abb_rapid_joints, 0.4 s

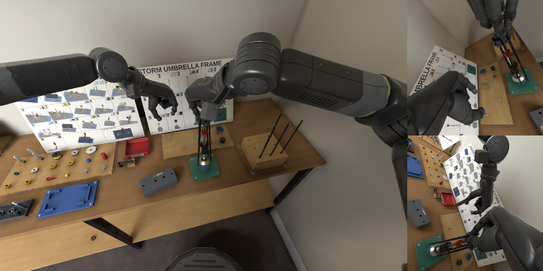R joints 97 30 -75 114 69 -70 30, 455 16 291, 20 -1 -98, 57 82 11, 0, tips 15 40 124, 16 54 126, 7 44 67, -10 42 59, -22 40 54. L joints 111 45 -108 94 109 -46 -12, 537 140 222, 0 0 -100, -57 82 0, 20, tips 15 -22 124, 15 -71 125, 6 -44 75, -10 -40 66, -21 -39 59. Torso joints 257. Base. Head 1 44. Camera 111 3 594, 67 1 -74, 2 -100 0
T_ROB_R: MoveAbsJ [96.5,29.5,-75.5,114.1,68.6,-70.2,29.5], vmax, fine, tool0;
T_ROB_R: g_MoveTo 0.0;
T_ROB_R: Set_thumb [15.1,39.9,124.1];
T_ROB_R: Set_index [16.2,54.4,125.7];
T_ROB_R: Set_middle [6.5,43.6,67.0];
T_ROB_R: Set_ring [-9.7,41.6,59.5];
T_ROB_R: Set_little [-21.5,40.2,53.9];
T_ROB_L: MoveAbsJ [111.2,44.8,-108.3,94.2,108.7,-46.4,-11.7], vmax, fine, tool0;
T_ROB_L: g_MoveTo 20.4;
T_ROB_L: Set_thumb [15.1,-22.1,124.4];
T_ROB_L: Set_index [15.3,-71.3,125.5];
T_ROB_L: Set_middle [6.3,-43.5,74.6];
T_ROB_L: Set_ring [-9.6,-40.5,66.3];
T_ROB_L: Set_little [-20.8,-39.4,59.2];
Set_torso [256.5];
Set_base [0.0,0.0,0.0];
Set_head [1.1,43.9];

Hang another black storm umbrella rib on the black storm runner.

T_ROB_R: MoveAbsJ [96.4,30.0,-75.4,114.0,68.8,-70.1,29.0], vmax, fine, tool0;
T_ROB_R: Set_thumb [15.9,45.7,122.2];
T_ROB_R: Set_index [17.2,48.4,123.9];
T_ROB_R: Set_middle [6.5,43.5,66.9];
T_ROB_R: Set_ring [-9.8,41.1,60.2];
T_ROB_R: Set_little [-21.3,40.2,53.9];
T_ROB_L: g_MoveTo 20.3;
T_ROB_L: Set_thumb [15.2,-21.4,124.6];
T_ROB_L: Set_index [15.4,-70.9,125.1];
T_ROB_L: Set_middle [6.2,-42.9,74.2];
T_ROB_L: Set_ring [-9.7,-40.6,66.7];
T_ROB_L: Set_little [-20.6,-39.4,59.3];
Set_base [0.1,0.1,0.0];
Set_head [1.0,43.8];
